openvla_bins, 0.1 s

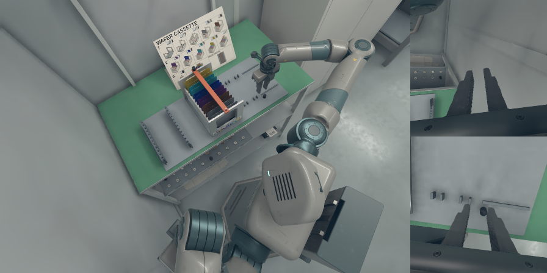R 303 -256 1152, 11 36 93, 84 -54 11, 33. L -83 300 589, -30 51 81, -59 57 -58, 20. Base. Camera 1948, -12 -37 -92

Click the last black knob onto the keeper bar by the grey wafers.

131 129 130 128 128 128 66 128 128 128 128 128 128 40 128 128 128
